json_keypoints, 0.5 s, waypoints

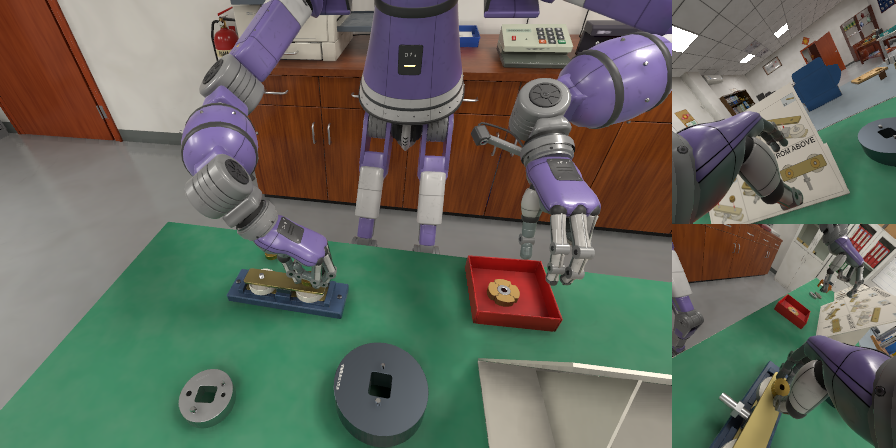R 524 -122 63, 0 -1 -100, -9 100 -1, 19, tips 14 30 123, 24 65 125, 6 63 124, -10 40 63. L 530 217 172, 42 2 -91, -88 -22 -41, 66, tips 15 -6 124, 24 -87 126, 6 -87 125, -10 -40 66. Base. Camera 912 40 534, -74 -20 -65, -22 97 -5
{"right": {"points": [524.8, -120.3, 182.7, 526.2, -141.4, 63.0, 522.6, -102.7, 62.4], "thumb": [13.8, 30.0, 123.5], "index": [23.6, 64.9, 124.9], "middle": [6.1, 62.9, 124.4], "ring": [-9.9, 40.0, 63.2]}, "left": {"points": [479.5, 214.4, 281.1, 491.7, 207.8, 154.3, 567.9, 226.8, 190.0], "thumb": [14.7, -5.9, 124.2], "index": [23.9, -87.5, 125.6], "middle": [5.9, -87.0, 125.2], "ring": [-9.9, -40.1, 65.5]}, "base": [0.0, 0.0, 0.000]}

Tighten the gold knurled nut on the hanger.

{"right": {"points": [523.1, -120.5, 182.9, 513.4, -128.7, 63.0, 532.6, -114.5, 62.9], "thumb": [16.6, 44.3, 119.3], "index": [22.6, 57.7, 123.3], "middle": [6.1, 54.9, 122.4], "ring": [-10.0, 40.2, 58.4]}, "left": {"points": [479.3, 214.7, 280.9, 491.6, 208.1, 154.1, 567.7, 227.1, 189.8], "thumb": [14.8, -6.0, 124.3], "index": [23.9, -87.3, 125.6], "middle": [5.9, -86.4, 125.2], "ring": [-9.9, -40.3, 65.3]}, "base": [-0.1, 0.0, 0.000]}
